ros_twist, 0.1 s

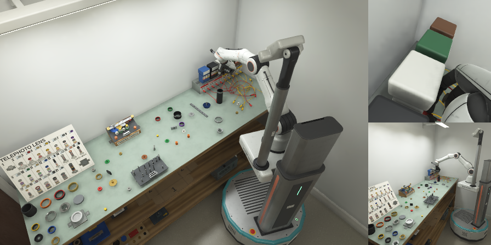R 829 68 925, 17 22 -96, 36 -92 -14, 0, tips 25 54 154, 31 79 157, 9 64 89, -14 61 80, -31 59 73. Base. Camera -741 688 2110, 69 -11 -72, -23 -97 -7

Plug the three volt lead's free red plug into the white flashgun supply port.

twist: {linear: {x: 0.003, y: 0.006, z: 0.002}, angular: {x: 0.00, y: 0.00, z: 0.00}}
gripper: {position: 0.000}
thumb: {thumb_x: -0.003, thumb_y: -0.040, thumb_z: 0.015}
index: {index_x: -0.004, index_y: 0.037, index_z: 0.014}
middle: {middle_x: 0.000, middle_y: 0.000, middle_z: 0.000}
ring: {ring_x: 0.000, ring_y: 0.000, ring_z: 0.000}
little: {little_x: 0.000, little_y: 0.000, little_z: 0.000}
cmd_vel: {linear: {x: 0.000, y: 0.000}, angular: {z: 0.00}}
